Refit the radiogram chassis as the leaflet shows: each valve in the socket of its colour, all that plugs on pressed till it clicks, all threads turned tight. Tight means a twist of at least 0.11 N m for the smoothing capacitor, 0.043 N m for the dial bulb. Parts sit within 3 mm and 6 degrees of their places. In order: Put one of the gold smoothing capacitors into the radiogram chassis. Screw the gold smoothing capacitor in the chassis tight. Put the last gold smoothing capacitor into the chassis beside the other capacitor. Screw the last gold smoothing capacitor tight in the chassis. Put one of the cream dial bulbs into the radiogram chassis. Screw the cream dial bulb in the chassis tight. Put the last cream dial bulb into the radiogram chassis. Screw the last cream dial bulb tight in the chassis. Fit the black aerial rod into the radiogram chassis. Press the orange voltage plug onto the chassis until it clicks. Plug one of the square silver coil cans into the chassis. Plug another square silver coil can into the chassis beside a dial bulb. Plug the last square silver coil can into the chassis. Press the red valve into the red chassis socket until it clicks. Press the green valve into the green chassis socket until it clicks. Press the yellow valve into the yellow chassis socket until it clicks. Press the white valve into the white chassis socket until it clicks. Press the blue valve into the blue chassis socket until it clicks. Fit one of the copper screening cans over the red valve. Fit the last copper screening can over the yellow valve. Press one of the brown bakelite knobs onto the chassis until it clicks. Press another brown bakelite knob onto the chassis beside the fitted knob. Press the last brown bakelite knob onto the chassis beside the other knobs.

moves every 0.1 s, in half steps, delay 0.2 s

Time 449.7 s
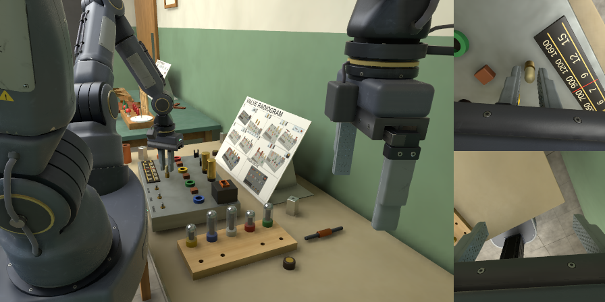C521 R540545328500600500500500400110e465468316 L455616506500600500405500532021e417489503

L498498498500380500500e522490492
L498498498500378500500
L498498498500376500500
L498498498500374500500
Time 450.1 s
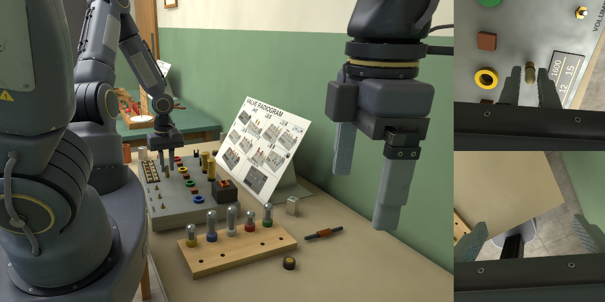C521 R540545328500600500500500400110e465468316 L455616506500600500413500450021e422487501

L498498500500374500500
L498500500500378500500e522494492
L498500500500378500500
L498498498500376500500
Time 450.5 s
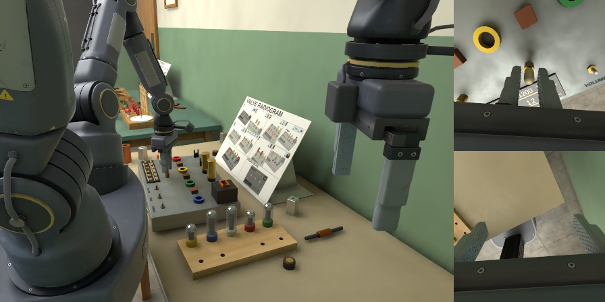C521 R540545328500600500500500400110e465468316 L455616506500600500486500401021e428484499

L500498498500380500500
L498498498500376500500
L498500498500376500500
L498500498498378500500
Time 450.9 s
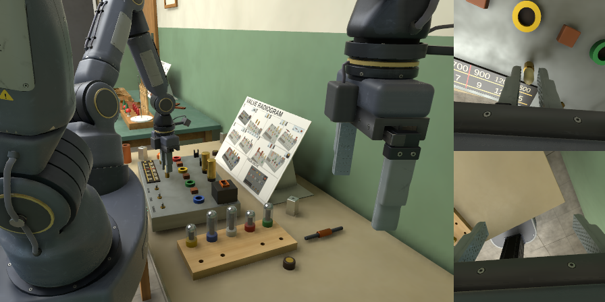C521 R540545328500600500500500400110e465468315 L455616506500600500568500427021e433483496

L498500500498380500500
L498498500500380500500
L498498500500380500500
L498498498500380500500
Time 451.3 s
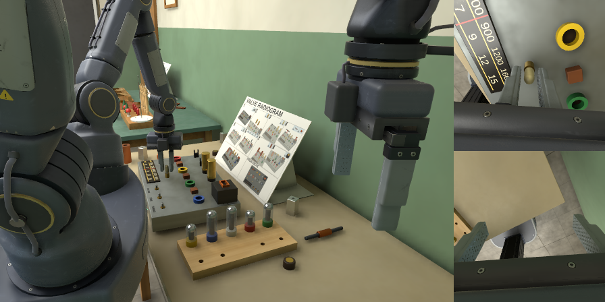C521 R540545328500600500500500400110e465468315 L455617506500600500600500508021e439482494

L498500498500378500500e524500490
L500500498500380500500
L498498500500378500500
L498498500500378500500
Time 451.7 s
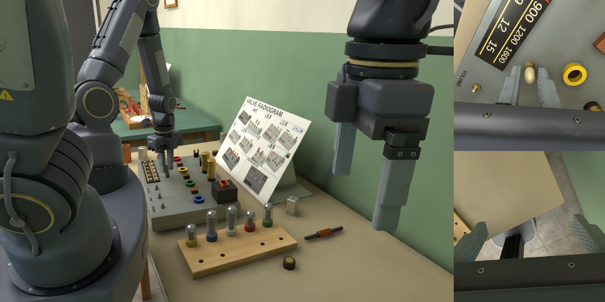C521 R540545328500600500500500400110e465468315 L455617506500600500556500583021e445482491

L498500500500380500500
L498500498500378502500e528502486
L500498500500378500500
L498498498500376500500
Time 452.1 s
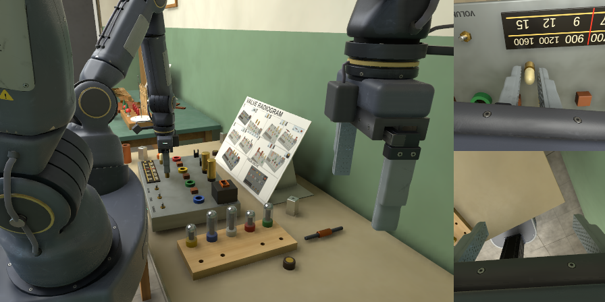C521 R540545328500600500500500400110e465468315 L455617506500600500471500596021e451482488

L498500498500388500487
L500500500500426500500
hold
L498498500500496500500
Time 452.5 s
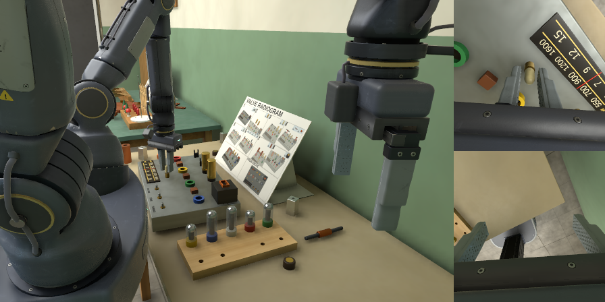C521 R540545328500600500500500400110e465468315 L455616506500600500410500543020e456482485

L498498498500510500500
L498498498500548500500
L498498498500592500500
L498498498500614500500
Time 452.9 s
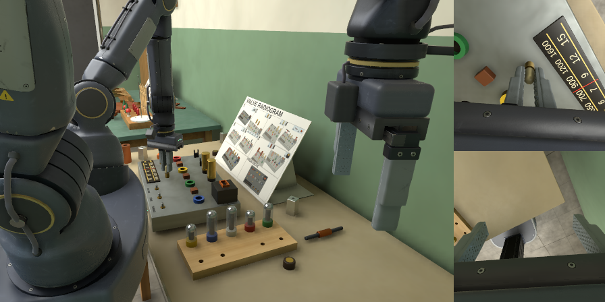C521 R540545328500600500500500400110e465468315 L455616506500600500410500543012e458483485

L498498498500618500500
L500498498500618498500
L500498498500618498500
L500498498500614500500
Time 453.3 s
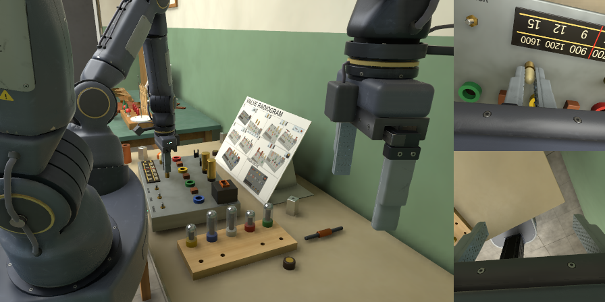C521 R540545328500600500500500400110e465468315 L455617506500600500470500595012e453482487

L500498498500614500500
L500498498500616500500e468500518
L500498498500616498500
L500498498498616498500
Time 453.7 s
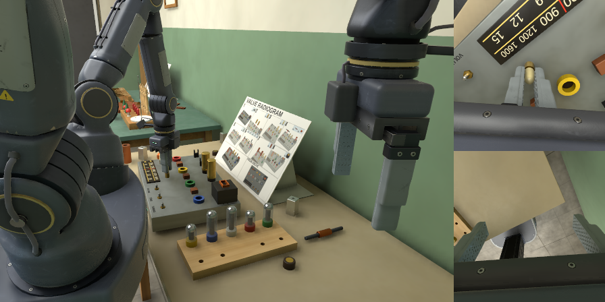C521 R540545328500600500500500400110e465468316 L455617506499600500551500586012e448482490

L500498498498618500500
L500498498500616500500
L500498498500616498500
L500498498500616498500
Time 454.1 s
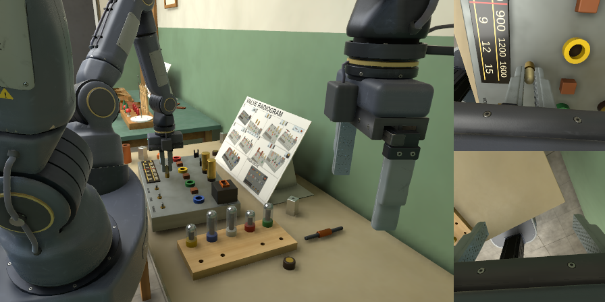C521 R540545328500600500500500400110e465468315 L455617506500600500596500528012e441482493

L500498498500618500500
L498498498500618500500
L498498498498616500500
L498498498498616500500
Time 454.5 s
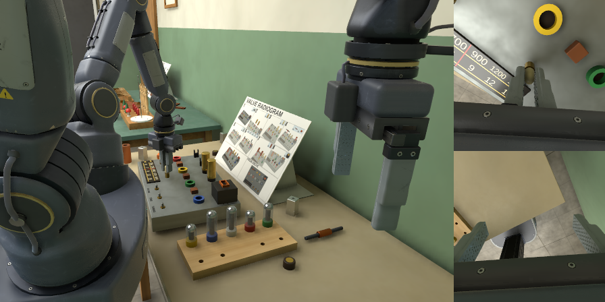C521 R540545328500600500500500400110e465468316 L455617506500600500578501438012e436483495

L498498498500616500500
L498498498500616500500
L500498498500618500500
L498498498500616500500
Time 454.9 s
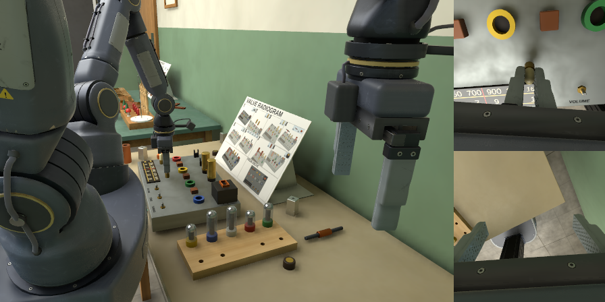C521 R540545328500600500500500400110e465468315 L455617506500600500515500401012e430484498

L498498498500616500500e468512512
L498498498500616500500
L498498498500618500500
L498498498500616500500
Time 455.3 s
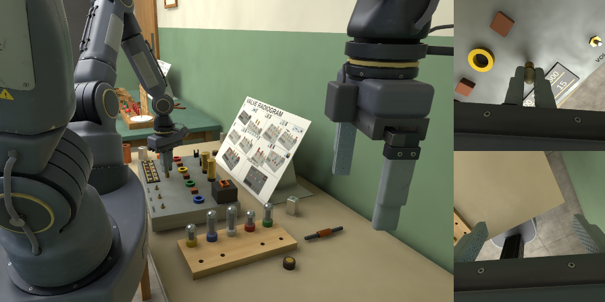C521 R540545328500600500500500400110e465468315 L455617506500600500427500431012e425486500

L500498498500616500500
L500498498500618500500
L500498500500610500500
L500498500500570500500e480510506
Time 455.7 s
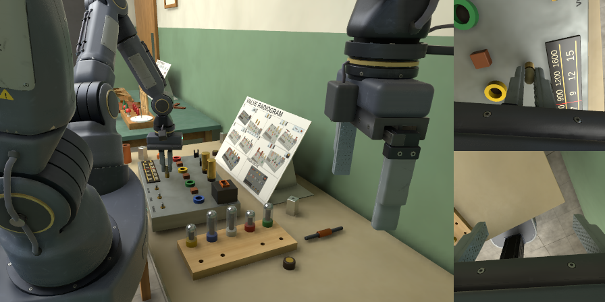C521 R540545328500600500500500400110e465468316 L455617506500600500400500509012e420488502

L498498500500526498500
L498498500500504498500
hold
hold
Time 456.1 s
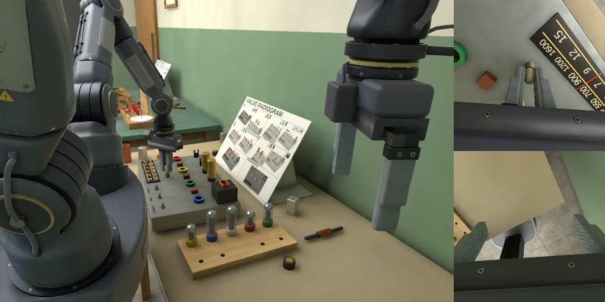C521 R540545328500600500500500400110e465468316 L455617506500600500413500549012e416490504

L500498498500500500510
L500498498500500500509
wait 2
L498498500500498500500
L498498500500484500500
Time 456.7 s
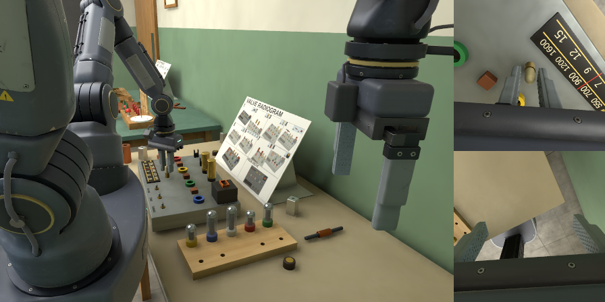C521 R540545328500600500500500400110e465468316 L455617506500600500413500549021e416490504

L498498500500464500500
L498500498500428500500
L498500498500396500500
L498498498500380500500
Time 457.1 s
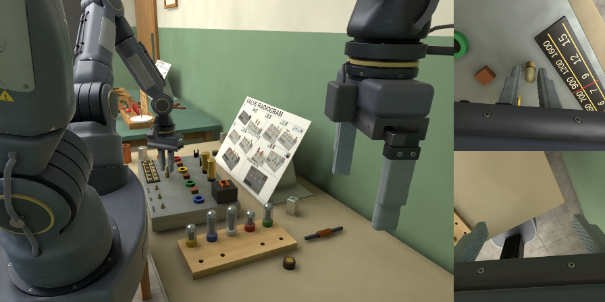C521 R540545328500600500500500400110e465468316 L455617506500600499405500532021e417490503

L498498498500378500500
L498498500500378500500
L498498500500380502500e522492494
L498498500500376502500
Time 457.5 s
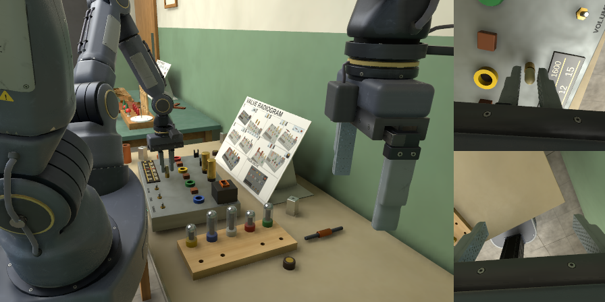C521 R540545328500600500500500400110e465468316 L455617506500600500414500449021e422487501

L498500498500376500500
L498500498500376500500
L498498498500378500500
L498498500500378500500
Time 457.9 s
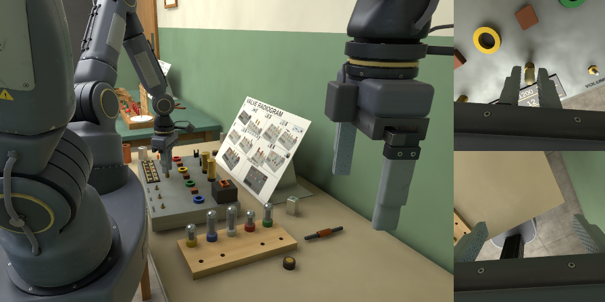C521 R540545328500600500500500400110e465468316 L455617506500600500486500401021e427485499

L498498498500378500500
L498498498500378500500e524494490
L498498498500378500500
L498500500500380500500
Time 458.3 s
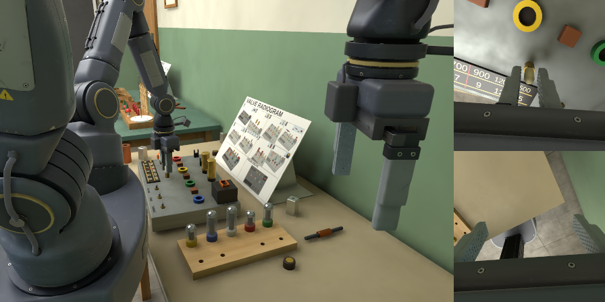C521 R540545328500600500500500400110e465468315 L455617506500600500569500428021e434483497

L500500500500378500500
L500500500500380500500
L498498498500376500500
L498498498500376500500
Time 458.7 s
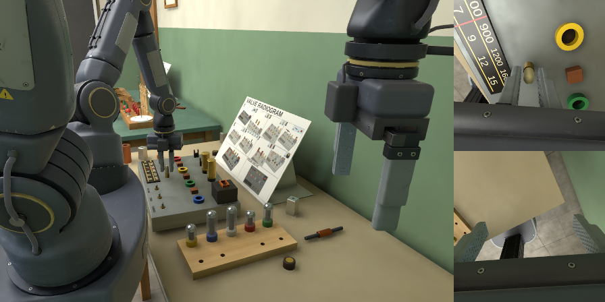C521 R540545328500600500500500400110e465468316 L455617506500600500600500496021e439482494

L498498498500380500500
L498500500500376500500
L498500500500378500500
L498500500500376500500e520502488
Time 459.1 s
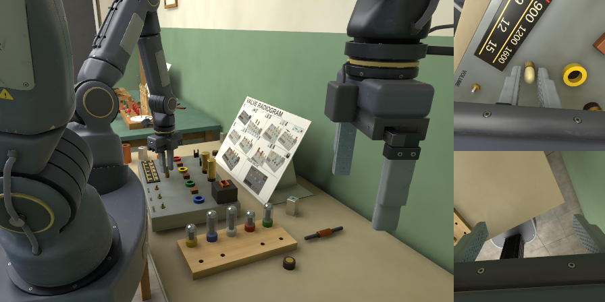C521 R540545328500600500500500400110e465468315 L455617506500600500557500582021e445482491

L498498498500380500500
L498498498500380500500
L500498498500380500500
L498500500500378500500
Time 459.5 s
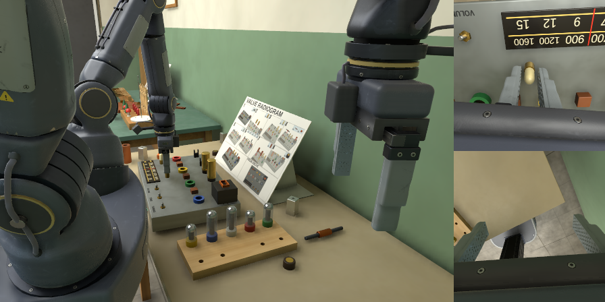C521 R540545328500600500500500400110e465468315 L455617506500600500471500596021e450482489

L498500500500388500487
L498498500500428500500
L500498500500474500500
L498500500
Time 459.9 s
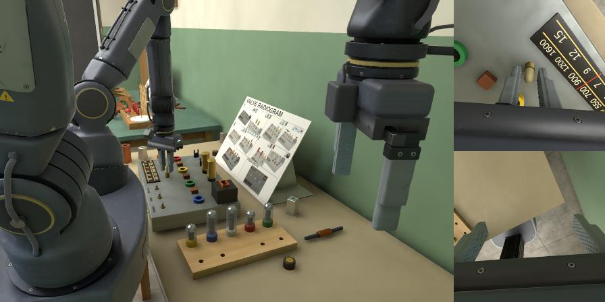C521 R540545328500600500500500400110e465468316 L455617506500600500409500542021e457483485

hold
hold
L498500498500510500500
L498500498500548500500
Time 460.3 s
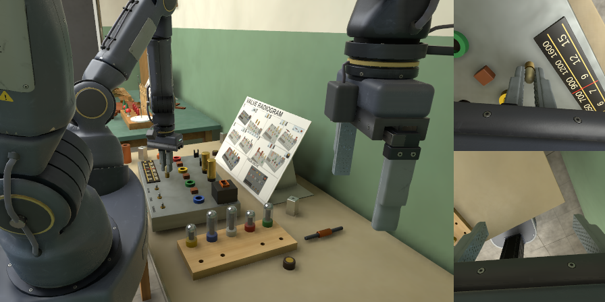C521 R540545328500600500500500400110e465468315 L455617506500600500407500537012e458483485

L498500498500590500500e472496516
L498500498500614500500
L498500498500616498500
L498500498500616498500
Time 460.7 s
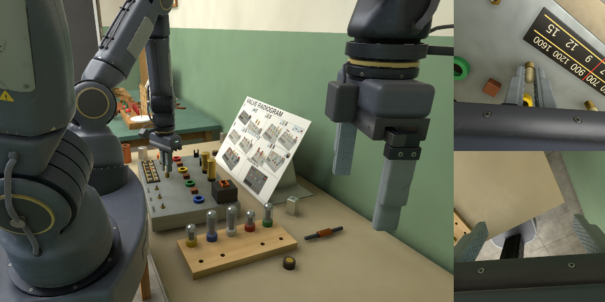C521 R540545328500600500500500400110e465468316 L455617506500600500432500574012e455482486

L498500498500616500500
L498500498500618500500
L500500498498616500500
L500500498498616500500
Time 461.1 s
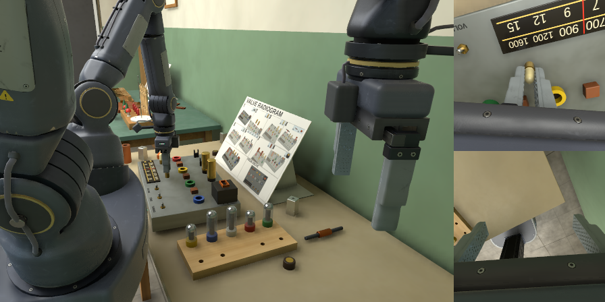C521 R540545328500600500500500400110e465468315 L455617506500600500511500599012e449482489

L498500498500618500500
L498500498500616498500
L498500498498616500500e466504518
L498500498498618500500
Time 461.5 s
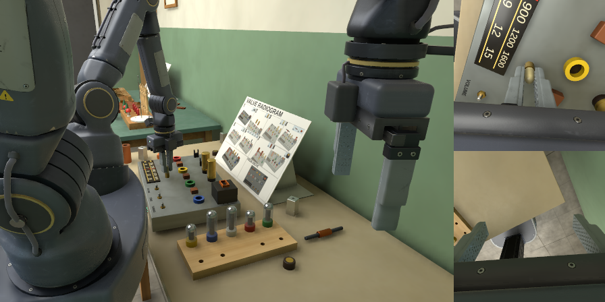C521 R540545328500600500500500400110e465468315 L455617506500600501582500557012e445482491

L498500498500616500500
L500500498500614500500
L500500498498616500500
L500500498498618500500
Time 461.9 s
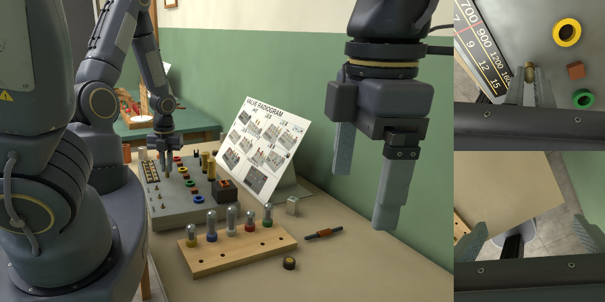C521 R540545328500600500500500400110e465468315 L455617506500600501597500476012e438483494

L498500498500616500500
L498500498500618500500
L500500498500616500500
L500500498498616500500
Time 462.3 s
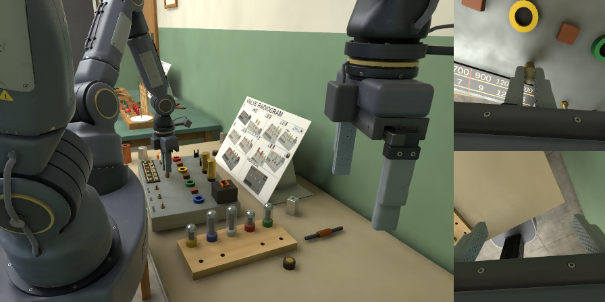C521 R540545328500600500500500400110e465468316 L455617506500600500545500411012e433484497

L500500498498618500500e466512516
L500500498500616500500
L498500498500618498500
L500500498500618498500
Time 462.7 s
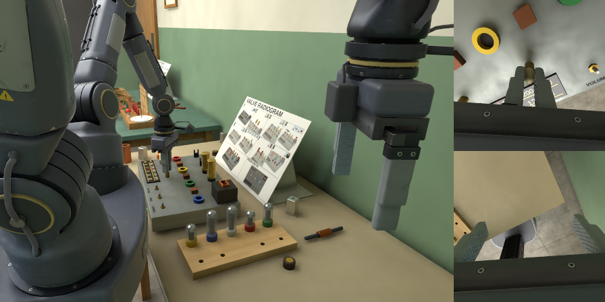C521 R540545328500600500500500400110e465468316 L455617506500600500473500404012e427485499

L500500498500616500500
L500500498500614500500
L500500498500618500500
L498500498500616500500e472514512
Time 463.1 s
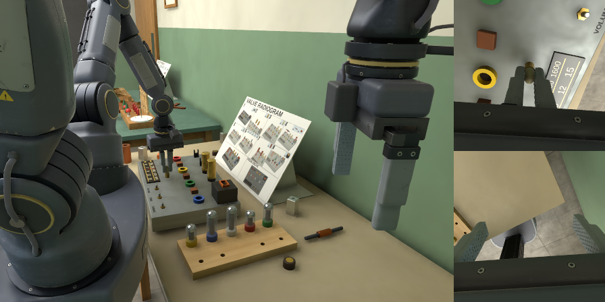C521 R540545328500600500500500400110e465468316 L455617506500600500405500467012e422487501

L498500498500610500500
L498500498500572498500
L500500500500530498500
hold
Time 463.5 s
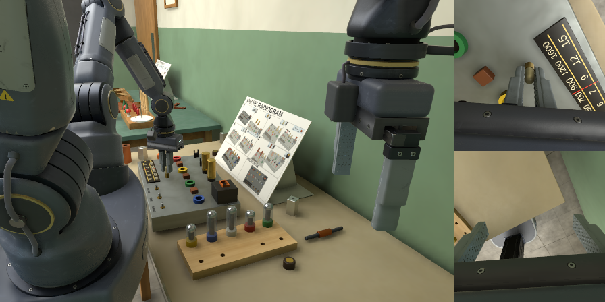C521 R540545328500600500500500400110e465468316 L455617506500600500410500544012e417490503

hold
L500500500500500500512
hold
hold
hold
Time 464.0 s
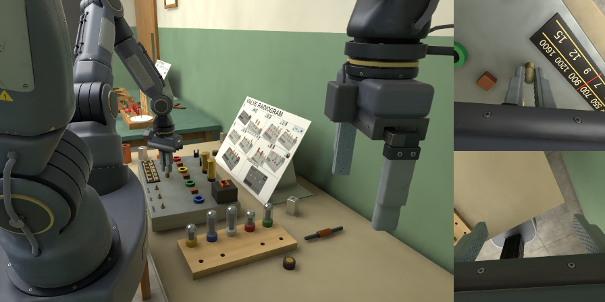C521 R540545328500600500500500400110e465468316 L455617506500600500413500549012e416490504

hold
hold
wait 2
L500468496500498500500
L510440492500492500516
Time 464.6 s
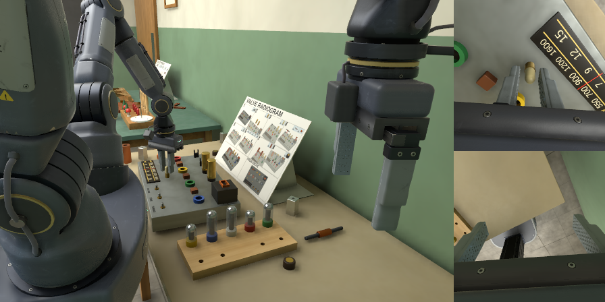C521 R540545328500600500500500400110e465468316 L455617506500600500413500549024e416490504

L546436472500472500500
L584454450500448500500
L610472436500434500500
L616486430498428500500
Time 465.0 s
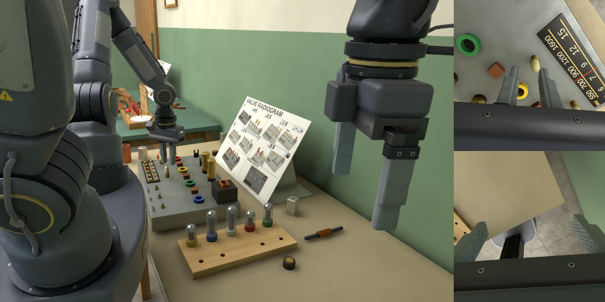C521 R540545328500600500500500400110e465468316 L459608504500600500409500541024e417484498

L618492428498426500500
L618490430500426500500e594528510
L618490430500426500500e596528502
L618492430500426498500e600528492
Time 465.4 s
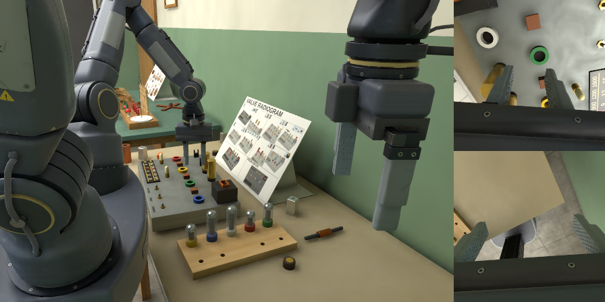C521 R540545328500600500500500400110e465468316 L483604490500600500400500491040e433486499

L618498430500426498500
L618504430500424500500
L616516432500426500500
L616526432500428498500
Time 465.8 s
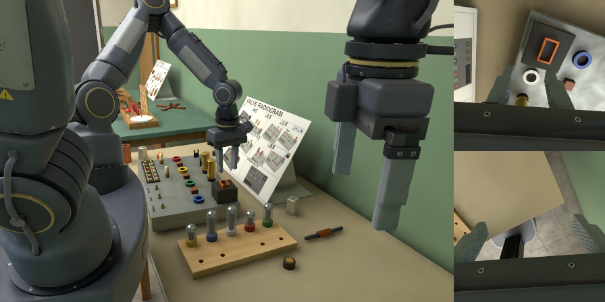C521 R540545328500600500500500400110e465468315 L505603477500600500415500447040e455492497

L614532434500430498500
L616534432500428498500
L614536434500428498500e592566432
L616536432500428498500e586576426
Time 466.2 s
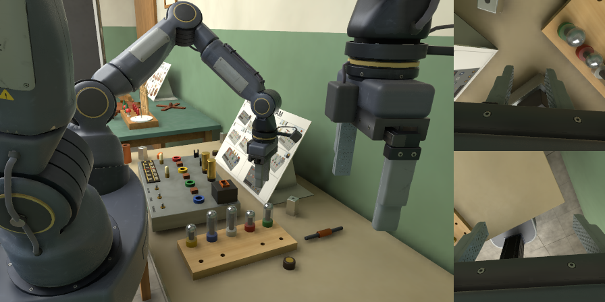C521 R540545328500600500500500400110e464468315 L534608461499600500460499408040e477501487

L610534438500430500500
L604532440500434498500
L586528452500446498500
L558518468500464498500
